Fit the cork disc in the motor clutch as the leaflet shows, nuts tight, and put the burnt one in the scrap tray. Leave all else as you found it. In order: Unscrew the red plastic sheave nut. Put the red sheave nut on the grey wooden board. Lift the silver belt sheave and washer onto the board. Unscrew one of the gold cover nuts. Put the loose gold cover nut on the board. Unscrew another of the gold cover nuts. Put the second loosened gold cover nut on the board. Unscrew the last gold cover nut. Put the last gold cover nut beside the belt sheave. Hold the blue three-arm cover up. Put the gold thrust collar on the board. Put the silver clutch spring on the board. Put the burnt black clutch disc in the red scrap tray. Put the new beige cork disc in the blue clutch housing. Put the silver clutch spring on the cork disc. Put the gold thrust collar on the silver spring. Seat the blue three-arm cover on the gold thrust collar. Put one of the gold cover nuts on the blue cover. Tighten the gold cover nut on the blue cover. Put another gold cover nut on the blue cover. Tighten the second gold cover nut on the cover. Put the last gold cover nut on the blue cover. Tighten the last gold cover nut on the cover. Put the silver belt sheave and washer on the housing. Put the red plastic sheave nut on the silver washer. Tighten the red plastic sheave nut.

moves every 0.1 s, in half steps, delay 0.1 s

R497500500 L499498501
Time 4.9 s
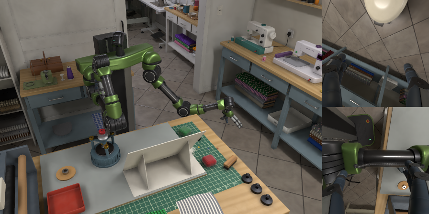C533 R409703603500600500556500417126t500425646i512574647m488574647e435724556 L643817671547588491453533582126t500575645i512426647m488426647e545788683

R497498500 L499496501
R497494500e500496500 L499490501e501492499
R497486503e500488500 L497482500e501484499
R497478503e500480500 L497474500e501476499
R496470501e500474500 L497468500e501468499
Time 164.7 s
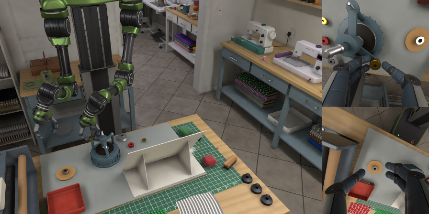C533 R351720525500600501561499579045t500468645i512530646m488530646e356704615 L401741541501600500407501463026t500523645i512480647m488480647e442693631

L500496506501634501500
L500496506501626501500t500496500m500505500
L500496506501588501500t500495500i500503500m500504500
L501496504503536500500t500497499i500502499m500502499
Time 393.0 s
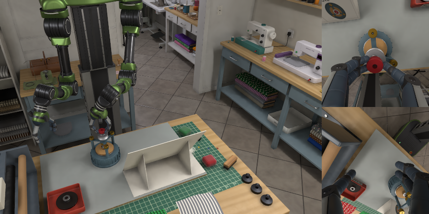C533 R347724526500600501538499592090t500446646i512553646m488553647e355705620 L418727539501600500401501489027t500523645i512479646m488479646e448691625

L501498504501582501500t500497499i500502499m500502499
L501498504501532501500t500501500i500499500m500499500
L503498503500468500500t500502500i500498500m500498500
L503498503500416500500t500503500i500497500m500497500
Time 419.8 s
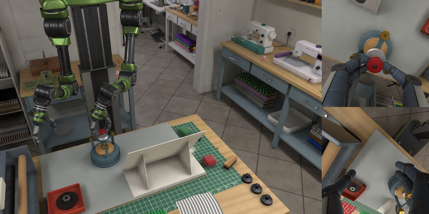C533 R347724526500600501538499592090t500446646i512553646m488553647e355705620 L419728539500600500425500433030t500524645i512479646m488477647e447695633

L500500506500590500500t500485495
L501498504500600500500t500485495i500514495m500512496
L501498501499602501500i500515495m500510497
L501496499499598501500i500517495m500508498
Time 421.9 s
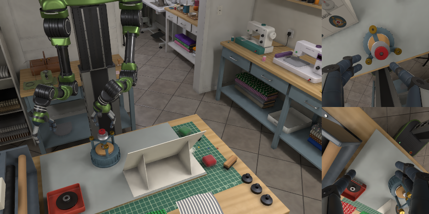C533 R347724526500600501538499592090t500446646i512553646m488553647e355705620 L424719545501600500400501503072t500546646i512456647m488458647e450691626

L571482568501458499500m500496500
L571482568501458499500t500501500
L569482569500458497500
L569482569500458497500
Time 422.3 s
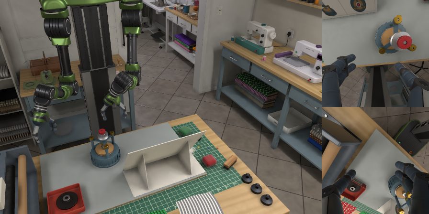C533 R347724526500600501538499592090t500446646i512553646m488553647e355705620 L436716557501600500403501477089t500554646i512447647m488447646e454698639

L569484569502458496500
L568484568503460497500
L559486558501464499500
L544490544501472499500
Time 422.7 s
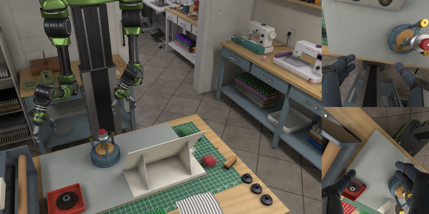C533 R347724526500600501538499592090t500446646i512553646m488553647e355705620 L448713569502600501412503452090t500554646i512447647m488447647e457702651

L524494526
hold
L504498504
hold
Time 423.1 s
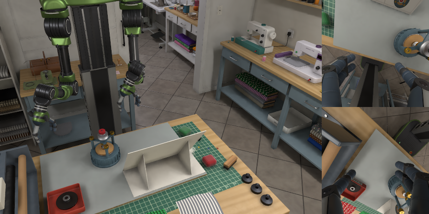C533 R347724526500600501538499592090t500446646i512553646m488553647e355705620 L454712575503600502419503442090t500554646i512447647m488447647e458703656

hold
hold
hold
hold
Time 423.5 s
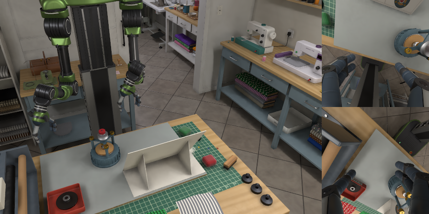C533 R347724526500600501538499592090t500446646i512553646m488553647e355705620 L454712575503600502419504442090t500554646i512447647m488447647e458703656

hold
hold
hold
hold
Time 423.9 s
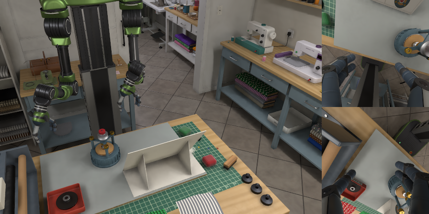C533 R347724526500600501538499592090t500446646i512553646m488553647e355705620 L454712575503600502419504442090t500554646i512447647m488447647e458703655

done
